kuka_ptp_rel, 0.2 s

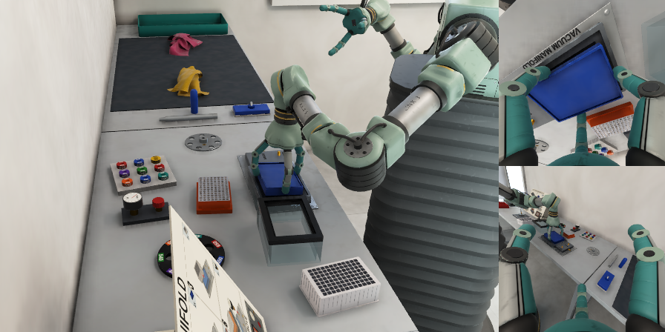R joints 9 38 21 128 -93 84 -130, 396 -209 290, 38 92 -7, 87 -38 -30, 142, tips 0 -82 147, 71 41 147, -71 41 147. L joints 42 54 -45 118 115 -136 40, 418 326 47, 3 7 -100, -50 86 5, 103, tips 0 59 148, 52 -31 147, -51 -30 147. Torso joints 416. Base. Camera 152 1350 683, 28 -82 -50, -94 -33 2

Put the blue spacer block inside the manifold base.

L: PTP_REL {A1 0.17, A2 -0.12, A3 -0.26, A4 0.11, A5 0.02, A6 -0.02, A7 0.30}
L: GRIP(88.1)
